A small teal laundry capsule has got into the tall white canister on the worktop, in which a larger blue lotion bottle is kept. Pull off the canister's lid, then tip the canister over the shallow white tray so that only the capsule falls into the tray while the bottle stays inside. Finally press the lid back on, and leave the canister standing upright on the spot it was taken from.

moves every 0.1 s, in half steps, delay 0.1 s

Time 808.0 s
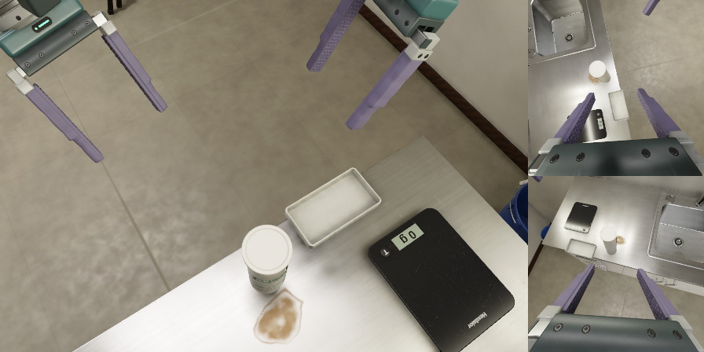C564 R463601315546580462429508430080e385554360 L520595323458588477458504591080e561538390

R534466483474494472500 L497482468490504525500
R532466483474494472500 L497480466490504525500
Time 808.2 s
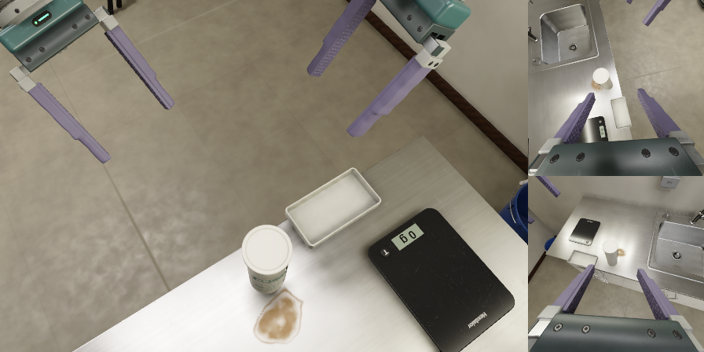C564 R467597313554572456431508428080e383556361 L519593320450583475458503591080e562539389

R532466483472494470500 L497480466490502525500
R532464483472496470500 L499480468490502525500
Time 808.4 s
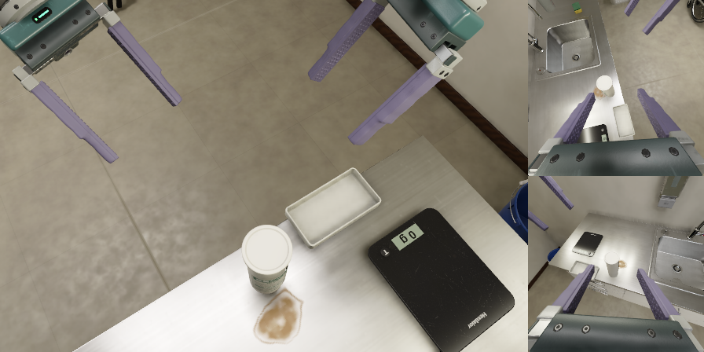C564 R471593311564558450434508425080e381561363 L519590315441576472459502591080e562541387

R532464483472496472500 L497482468490502527500
R532464483472494472500 L497480466490502527500
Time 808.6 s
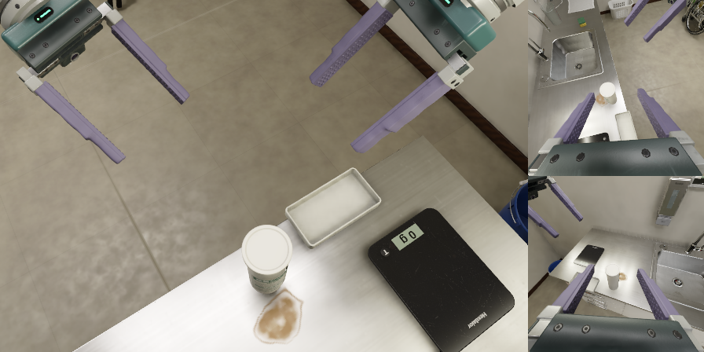C564 R474589309570547446436508424080e381565364 L519588312434569470460502592080e561543385

R529464484472494472500 L497480466490502525500
R529464486472494472500 L499480468490502525500
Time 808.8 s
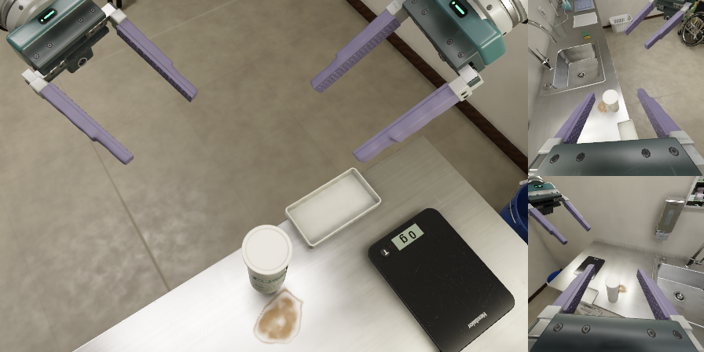C564 R477586307576534444439507421080e382570365 L518586308427561468461501592080e561545383

R529464486472494472500 L499480468490502525500
R529464486472494472500e531556519 L499480468492502525500
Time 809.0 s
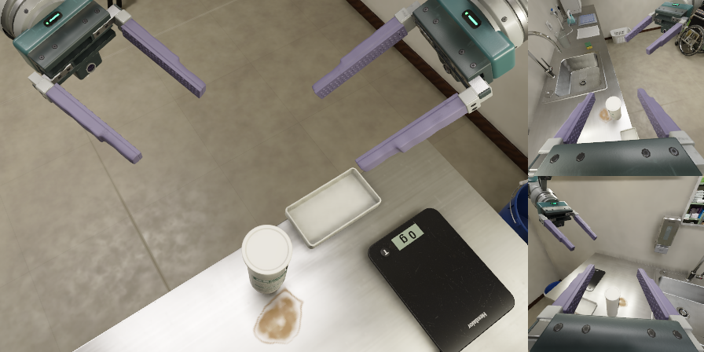C564 R480582306579521443441505420080e384575367 L518584305422553467461501592080e561547380

R529464486474496472500e539556519 L499480468492502525500
R527464486474496472500e541544515 L498482472492502523500
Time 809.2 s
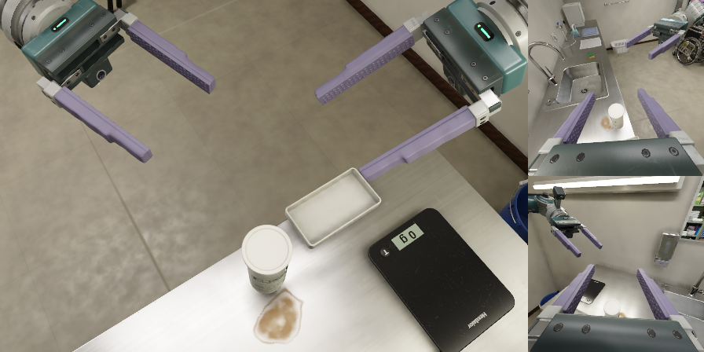C564 R483578305582507443443503418080e388580369 L518582302417545466462500593080e560549377

R523468488476496474500e535528509 L498484476492502519500
R517476489482498480500e528516504 L499488482495502514500
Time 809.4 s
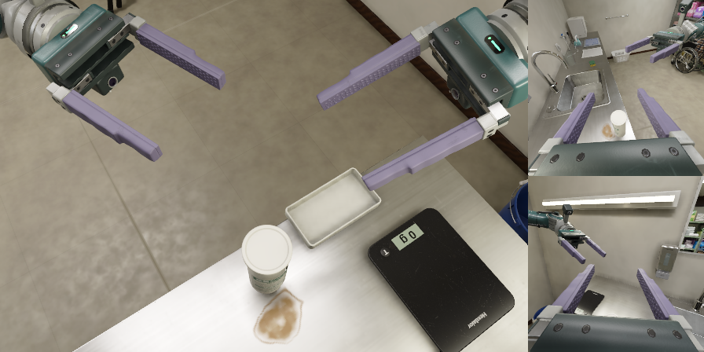C564 R486575303583494444444501417080e391583369 L518580299414538466463500593080e558551374

R510486495489498489500e518510501 L501492490495500508500
R504492498
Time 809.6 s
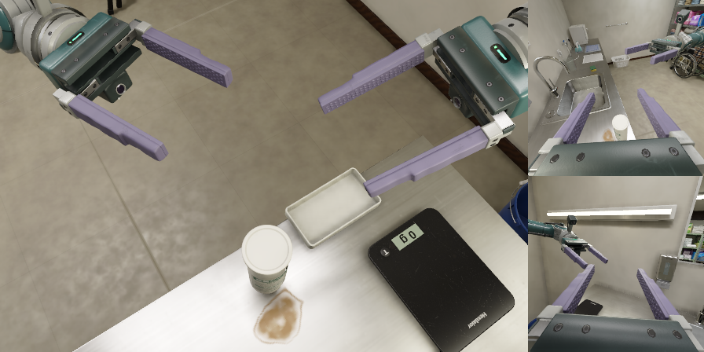C564 R487573303583489445445500417080e393584370 L518579298413535466463500593080e558552373

hold
hold
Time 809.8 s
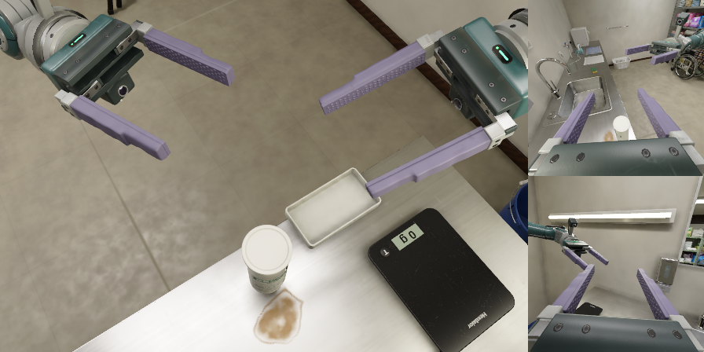C564 R487573303583488446445500416080e394584369 L518579298413534465463500593080e558552373

hold
R500502500 L500504500
R500508500e502510502 L500510500e498508498
R500518500e502518502 L500518500e498518498
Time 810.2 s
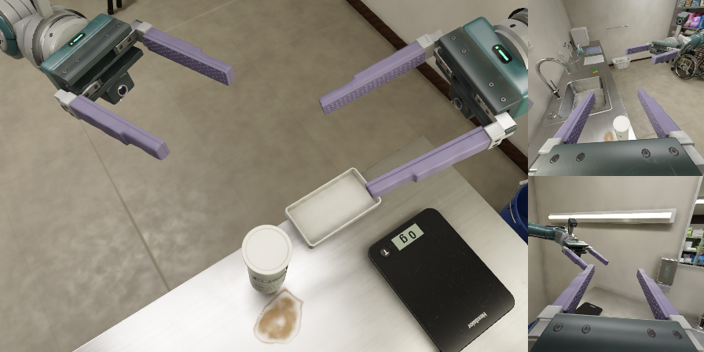C564 R487573303583488446445500416080e394584369 L518579298413534465463500593080e558552373

R500528500e500528500 L500524500e500528498
R500534500e500536500 L500534500e500536498
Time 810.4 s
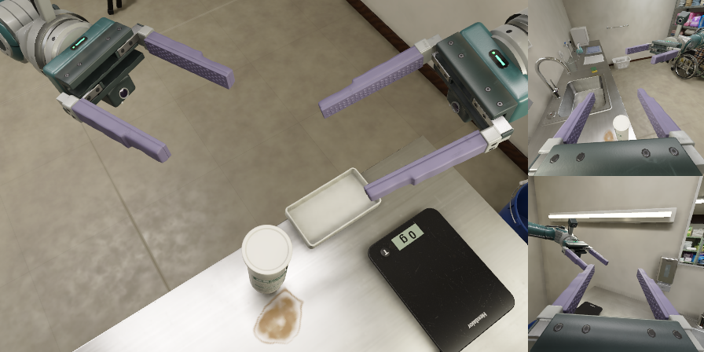C564 R487574303583488445445500416080e394586370 L518581298413534465463500593080e558554373

R500542500e500542500 L500542500e500542498
R500548500e500544502 L500550500e498544498
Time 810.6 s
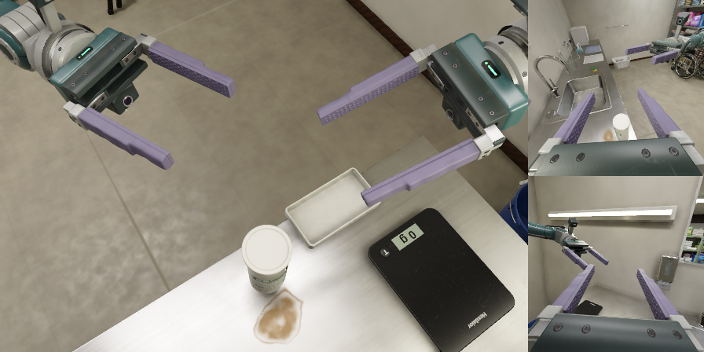C564 R487578303583488445445500416080e394590370 L518584298413534465463500593080e558557372

R500554500e502546502 L498554500e498546498
R500552500e502546502 L500550500e498546498
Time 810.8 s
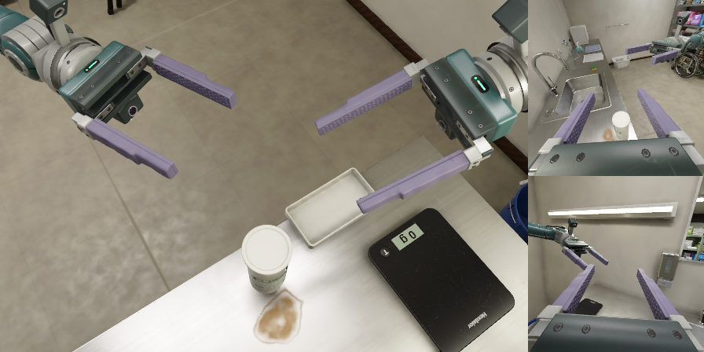C564 R487583303583488446445500416080e394594370 L518590298413534465463500593080e558562372

R500546500e502544500 L500544500e500544498
R500542500e500544500 L500542500e500542500
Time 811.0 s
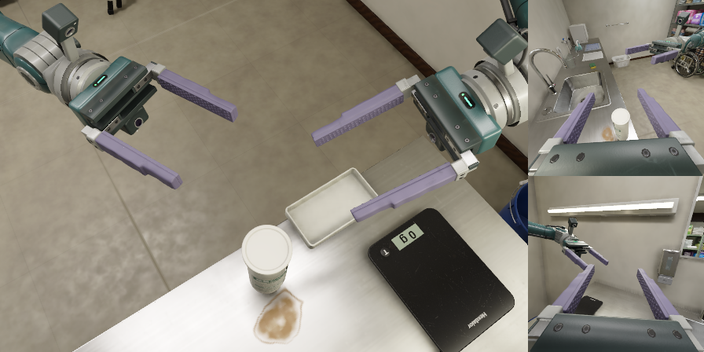C564 R487590303583488445445500416080e394601370 L518596298413534465463500593080e558569372

R500542500e500546500 L500544500e500544500
R500544500e500546500 L500544500e500546500
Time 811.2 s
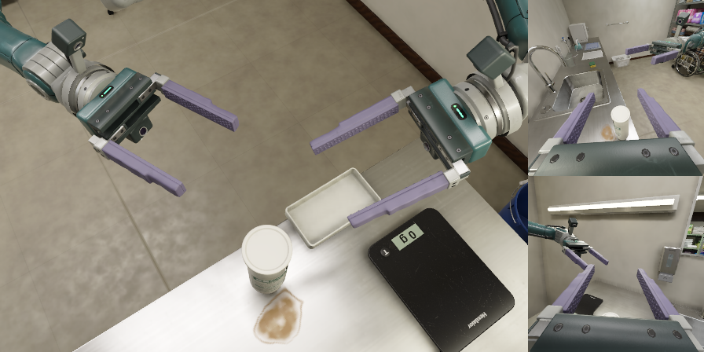C564 R487593303583488445445500416080e394603370 L518599298413534465463500593080e558571372

R500544500e500546500 L500544500e500546498
R500546500e500546500 L500546500e500546498
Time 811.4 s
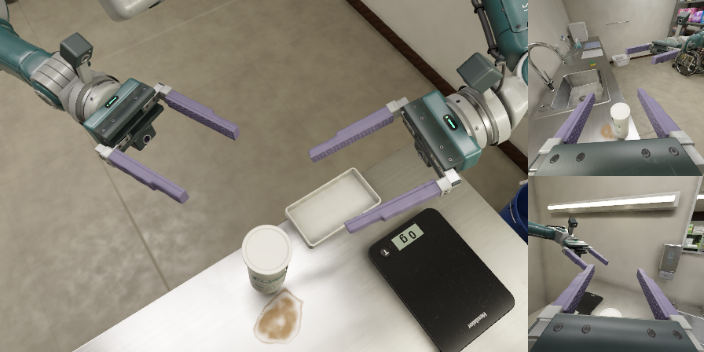C564 R487597303583488446445500416080e394608370 L518604298413534465463500593080e558576372

R500548500e500546500 L500546500e500546498
R500546500e500546500 L500544500e500546500
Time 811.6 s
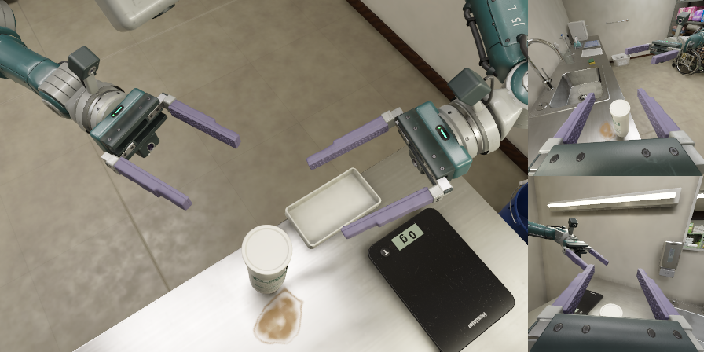C564 R487602303583488446445500416080e394613370 L518609298413534465463500593080e558580372

R500544500e500546500 L500546500e500546500
R500546500e500546500 L500548500e500546498
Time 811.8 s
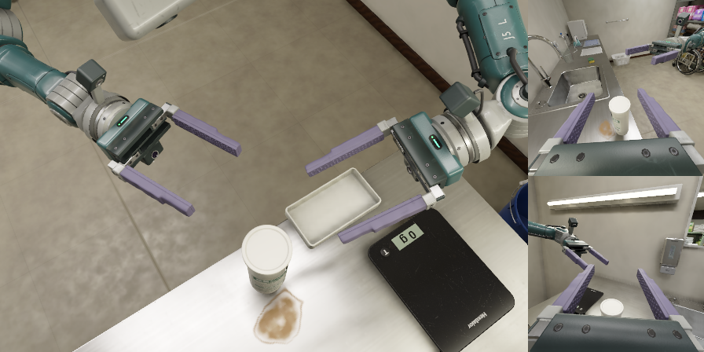C564 R487608303583488446445500416080e394620370 L518615298413534465463500593080e558588372

R500544500e500544500 L500544500e500546498
R500546500e500544500 L500544500e500544498
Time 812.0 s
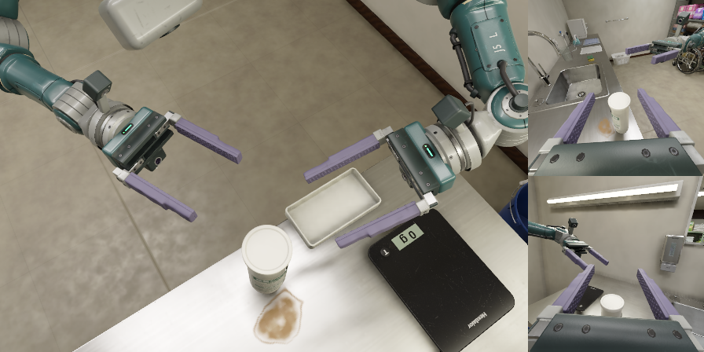C564 R487612303583488446445500416080e394622370 L518618298413534465463500593080e558590372

R500544500e500544500 L500544500e500544500
R500544500e500544500 L500544500e500544500
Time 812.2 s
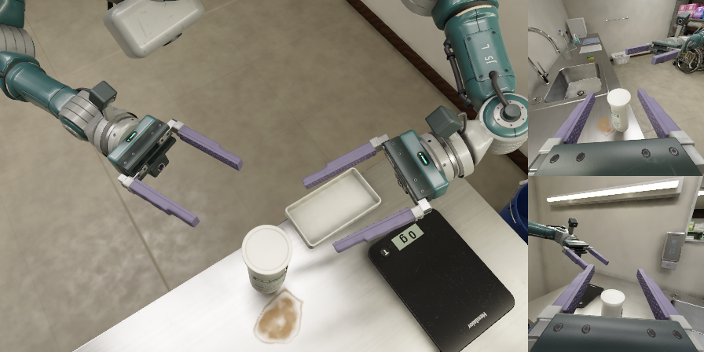C564 R487616303583488446445500416080e394627370 L518623298413534465463500593080e558595372

R500542500e500544500 L500542500e500544500
R500542500e500544500 L500542500e500544500
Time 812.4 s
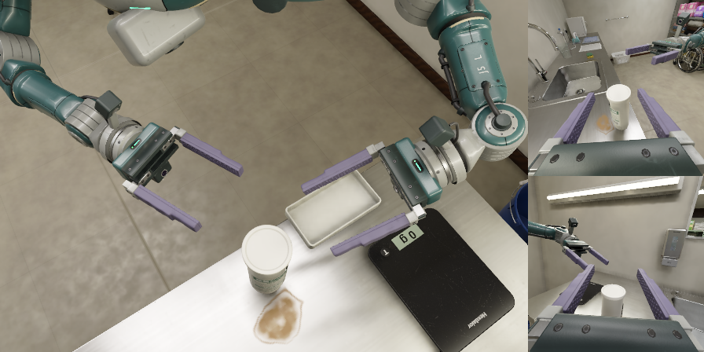C564 R487621303583488446445500416080e394631370 L518627298413534465463500593080e558599372

R500542500e500544500 L500542500e500544498
R500546500e500544500 L500546500e500544498
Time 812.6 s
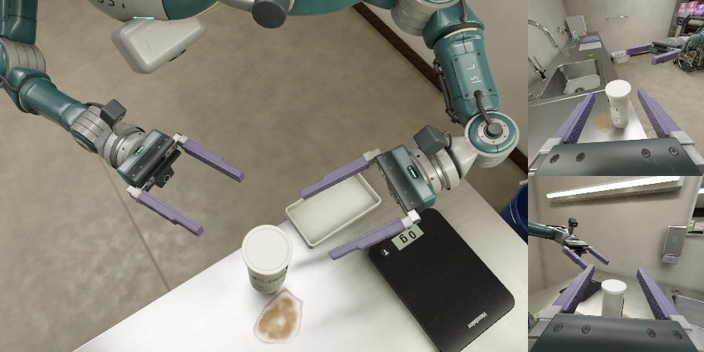C564 R487625303583488446445500416080e394636370 L518632298413534465463500593080e558603372

R500544500e500544500 L500544500e500544498
R500542500e500544500 L500544500e500544500
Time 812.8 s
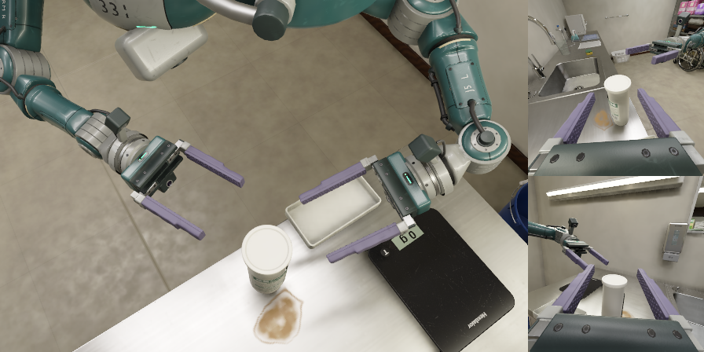C564 R487631303583488446445500416080e394643370 L518638298413534465463500593080e558610372

R500544500e500544500 L500544500e500544500
R500544500e500544500 L500544500e500544500
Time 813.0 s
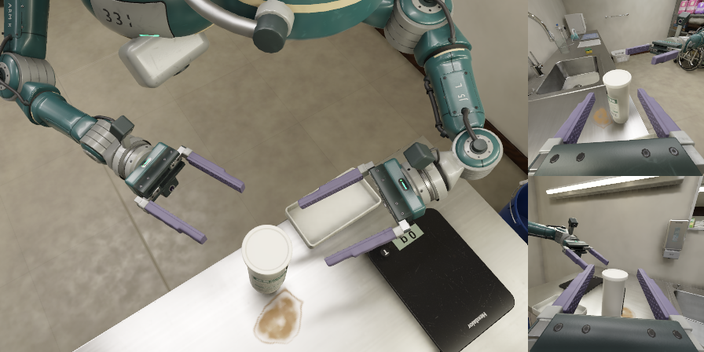C564 R487634303583488446445500416080e394645370 L518641298413534465463500593080e558612372

R500544500e500544500 L500544500e500544500
R500540500e500544500 L500542500e500544500
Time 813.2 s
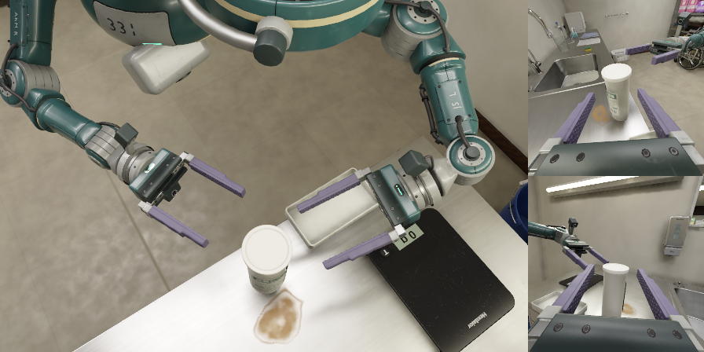C564 R487640303583488446445500416080e394652370 L518646298413534465463500593080e558619372

R500536500e500542498 L500534500e500542500
R500528500e500536498 L500526502e500536500
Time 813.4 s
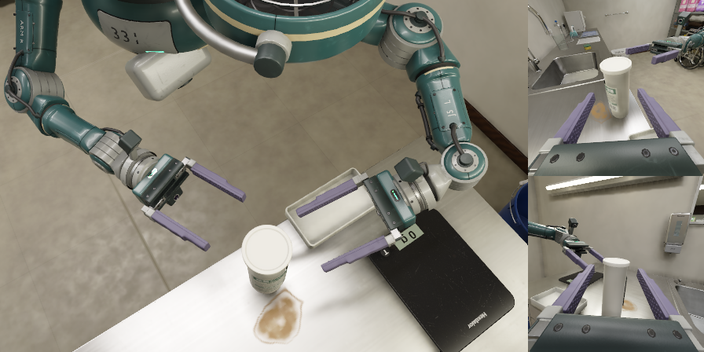C564 R487644303583488446445500416080e394656370 L518651298413534465463500593080e558624372

R500516500e500522498 L500518502e500522500
R500508500e500508498 L500510500
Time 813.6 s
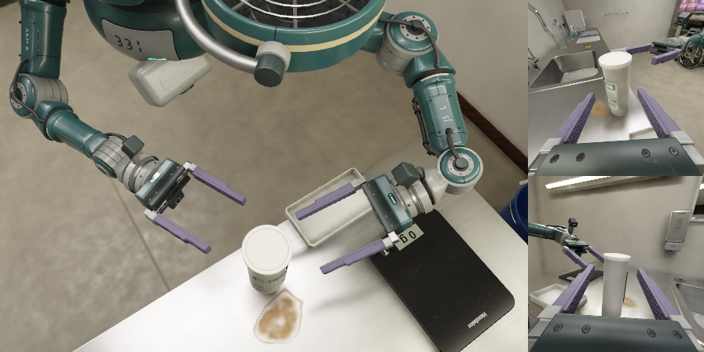C564 R487646303583488446445500416080e394658370 L518653298413534465463500593080e558625372

Re500500498
hold
